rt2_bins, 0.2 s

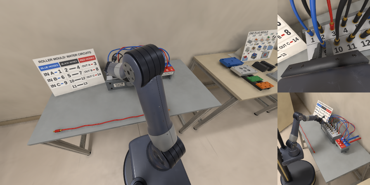R 651 207 939, 72 0 -70, 1 -100 0, 15. Base. Head -11 50. Camera 16 139 1425, 62 -13 -77, -20 -98 0

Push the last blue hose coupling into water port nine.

0 128 128 126 128 128 128 255 128 128 128 128 128
